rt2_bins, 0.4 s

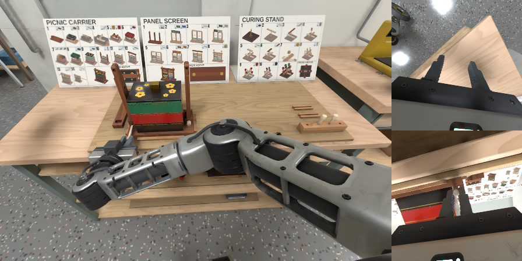R 494 142 48, 93 -11 -34, 12 99 0, 12. L 518 490 133, 0 0 -100, 87 50 0, 52. Base. Head -10 46. Camera 119 -14 447, 68 -12 -72, -17 -98 0

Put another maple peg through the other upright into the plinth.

0 133 127 127 128 130 130 255 128 128 128 128 128 128 135 128 128 128 128 128
